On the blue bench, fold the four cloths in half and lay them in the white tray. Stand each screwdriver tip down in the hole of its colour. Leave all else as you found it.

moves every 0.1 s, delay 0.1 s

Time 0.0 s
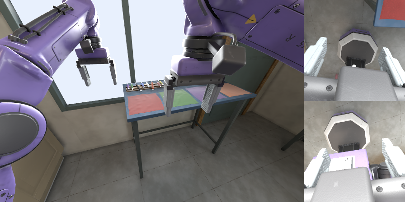C533 R523544302500600500599500515094e593526273 L450544346500600500599500515094e442532274 E492532

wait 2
Le499496498
hold
Re503498503 Le499488493
Le499485491
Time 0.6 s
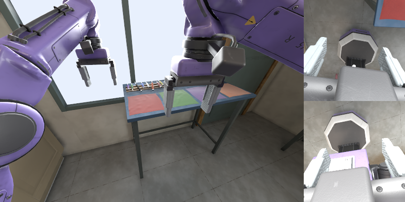C533 R523545302500600500599500515094e593527274 L450545346500600500599500515094e442532274 E492532

Re504495504 Le498481490
R500501500e505495504 Le498481491
R500501500e505494505 L500500500e498480490
Re506494506 Le499478490
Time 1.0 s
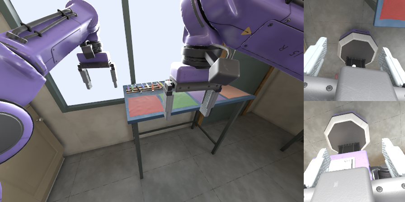C533 R523548302500600500599500515094e595528275 L450548346500600500599500515094e441529271 E492532

Re506493506 Le499477490
Re506491506 Le499476491
Re507491506 L500500500e499475491
Re507490507 Le499474491
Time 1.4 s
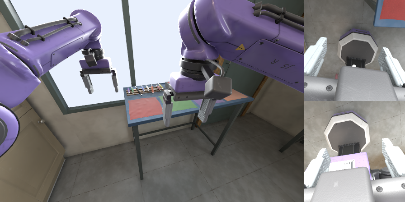C533 R523554302500600500599500515094e597531277 L450553346500600500599500515094e441527268 E492532

Re507489508 Le499473492
Re507488508 Le500472493
Re507488507 Le500472494
Re507487507 Le500472494
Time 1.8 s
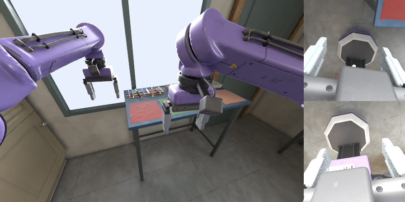C533 R523561302500600500599500515094e599535280 L450561346500600500599500515094e441525265 E492532

R500500500e507487507 Le500472495
Re506487507 Le500472496
Re506487507 Le500473497
Re506487506 L500500500e500474498
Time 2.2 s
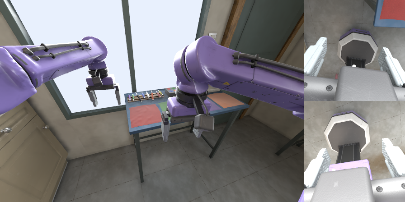C533 R523570302500600500599500515094e601539282 L450570346500600500599500515094e441524263 E492532

Re505487506 Le500474499
Re505486506 Le501474499
Re505486506 Le501474500
R500500500e505486506 Le501475501
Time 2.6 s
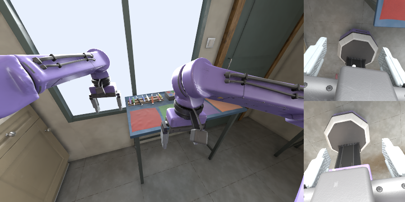C533 R523579302500600500599500515094e603543284 L450579346500600500599500515094e441524263 E492532

Re504486506 Le501476501
Re504486505 Le501476502
Re504486505 Le501476502
Re503486506 Le501476503
